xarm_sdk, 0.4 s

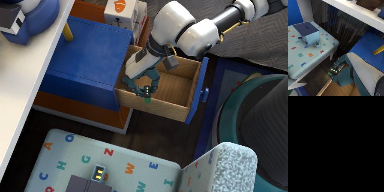R 489 -310 623, -3 38 -92, 90 -39 -19, 14, tips 15 31 124, 23 61 125, 6 60 126, -10 43 56, -22 42 51. Camera 634 -54 1370, -16 -31 -94, -87 49 -1
arm.set_servo_cartesian([488.8, -309.7, 622.6, -168.3, -19.6, 62.3])
arm.set_gripper_position(124)
arm.move_thumb(15.4, 31.4, 124.0)
arm.move_index(23.2, 60.5, 125.3)
arm.move_middle(5.8, 60.4, 125.5)
arm.move_ring(-10.1, 43.4, 55.8)
arm.move_little(-22.0, 42.2, 50.9)

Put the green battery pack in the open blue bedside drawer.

arm.set_servo_cartesian([434.3, -336.2, 563.2, -167.9, -19.7, 60.4])
arm.set_gripper_position(0)
arm.move_thumb(16.2, 43.6, 120.7)
arm.move_index(22.1, 53.0, 122.7)
arm.move_middle(5.6, 53.7, 122.9)
arm.move_ring(-10.4, 42.8, 56.0)
arm.move_little(-21.6, 42.2, 50.9)
